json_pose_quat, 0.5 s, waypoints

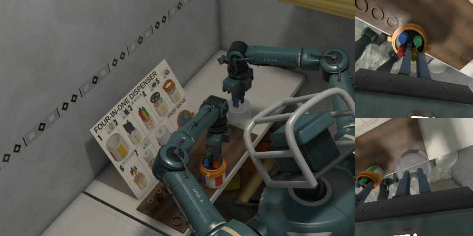R 550 -271 194, 1 0 -100, 14 -99 0, 18. L 469 -92 127, 1 3 -100, 52 -85 -2, 13. Base. Camera -467 706 1450, 60 -42 -68, -64 -76 -9
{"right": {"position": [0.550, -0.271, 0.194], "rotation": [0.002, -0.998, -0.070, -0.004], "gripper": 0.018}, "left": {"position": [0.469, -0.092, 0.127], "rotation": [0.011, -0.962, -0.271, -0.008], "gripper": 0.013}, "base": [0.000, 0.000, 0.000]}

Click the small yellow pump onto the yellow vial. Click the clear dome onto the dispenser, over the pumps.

{"right": {"position": [0.550, -0.271, 0.193], "gripper": 0.012}, "left": {"position": [0.467, -0.094, 0.123], "rotation": [-0.001, -0.962, -0.271, -0.003], "gripper": 0.008}}
